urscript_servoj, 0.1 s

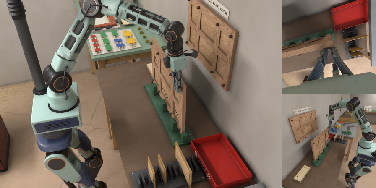R joints -20 33 -53 86 31 71 -41, 554 -140 1128, 8 1 -100, 6 -100 -1, 12. Torso joints 409. Base. Camera 198 -1180 1953, 14 77 -62, 98 -21 -5
servoj([-0.3462, 0.5845, -0.9273, 1.4980, 0.5372, 1.2384, -0.7079])
rq_move(232)
set_torso([0.409])
set_base([0.000, 0.000, 0.0000])

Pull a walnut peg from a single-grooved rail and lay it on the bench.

servoj([-0.3744, 0.5235, -0.9387, 1.5911, 0.5312, 1.1716, -0.7319])
rq_move(255)
